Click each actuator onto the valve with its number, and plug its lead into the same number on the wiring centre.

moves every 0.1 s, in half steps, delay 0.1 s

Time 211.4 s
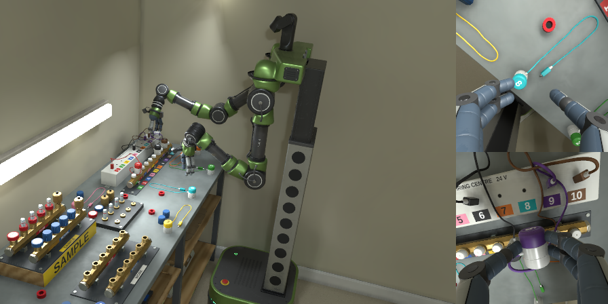C525 R421746813499600501537500593029t500479644i512524647m488527647e511711813 L474752718500600500457500590049t500534645i512468646m488467646e556739693

R631468507507546512500
R641486507507548512500
R640496505505546512500
R622498504505540512500
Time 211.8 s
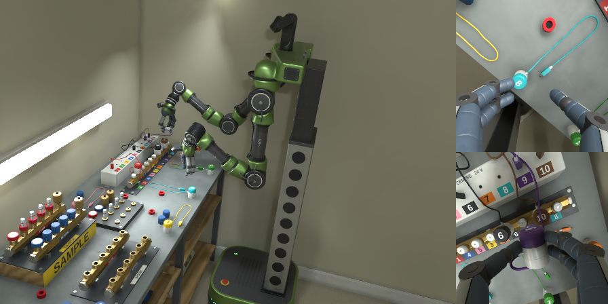C525 R439740815493600505558500581029t500479644i512524647m488527647e528724811 L474752718500600500457500590049t500534645i512468646m488467646e556739693

R596494503504532508500
R562494501
R534496500502510502500
hold
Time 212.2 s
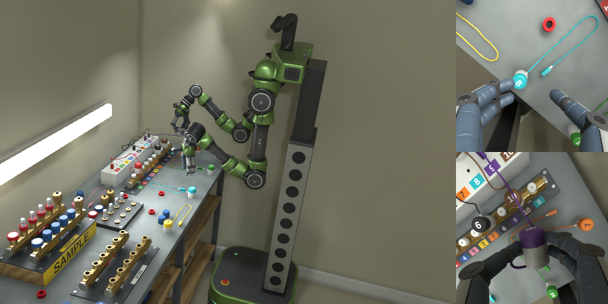C525 R455739816489599509572502569029t500479644i512524647m488527647e544733808 L474752718500600500457500590049t500534645i512468646m488467646e556739693

R504498500500502500500
R502498500
hold
hold
R512518495
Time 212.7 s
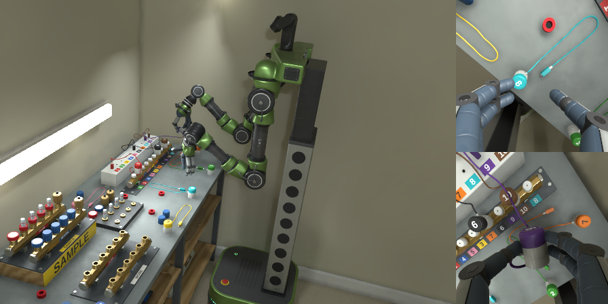C525 R457739816489599509574502568029t500479644i512524647m488527647e545733807 L474752718500600500457500590049t500534645i512468646m488467646e556739693

R524542491
R541574484
R553594479
R563608477
